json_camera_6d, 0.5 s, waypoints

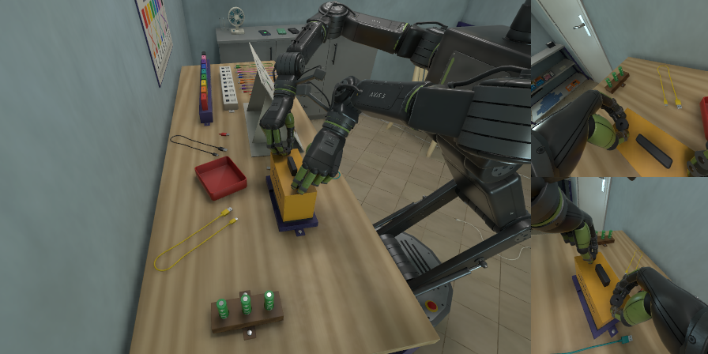R 57 -79 727, 25 85 47, -66 51 -56, 18, tips 15 31 124, 24 65 125, 6 64 125, -10 42 59, -22 41 53. L 83 11 624, -28 65 71, 33 -63 70, 19, tips 15 -29 124, 24 -63 126, 6 -63 125, -10 -43 56, -22 -42 51. Base. Camera 566, 0 -74 -67
{"right": {"position": [0.057, -0.079, 0.727], "rotation": [0.711, 0.174, -0.682, -0.659, 0.505, -0.558], "gripper": 0.018, "thumb": [0.015, 0.031, 0.124], "index": [0.024, 0.065, 0.125], "middle": [0.006, 0.064, 0.125], "ring": [-0.010, 0.042, 0.059], "little": [-0.022, 0.041, 0.053]}, "left": {"position": [0.083, 0.011, 0.624], "rotation": [-0.899, -0.436, 0.036, 0.332, -0.628, 0.704], "gripper": 0.019, "thumb": [0.015, -0.029, 0.124], "index": [0.024, -0.063, 0.126], "middle": [0.006, -0.063, 0.125], "ring": [-0.010, -0.043, 0.056], "little": [-0.022, -0.042, 0.051]}, "base": [0.000, 0.000, 0.000]}

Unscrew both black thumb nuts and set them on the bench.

{"right": {"position": [0.057, -0.079, 0.727], "rotation": [0.740, 0.153, -0.655, -0.622, 0.524, -0.581], "gripper": 0.003, "thumb": [0.016, 0.050, 0.118], "index": [0.022, 0.052, 0.121], "middle": [0.006, 0.058, 0.123], "ring": [-0.010, 0.043, 0.057], "little": [-0.022, 0.042, 0.052]}, "left": {"position": [0.083, 0.011, 0.625], "rotation": [-0.944, -0.321, -0.077, 0.163, -0.657, 0.736], "gripper": 0.004, "thumb": [0.017, -0.039, 0.121], "index": [0.023, -0.056, 0.124], "middle": [0.006, -0.060, 0.123], "ring": [-0.010, -0.043, 0.056], "little": [-0.021, -0.041, 0.051]}, "base": [0.000, 0.000, 0.000]}
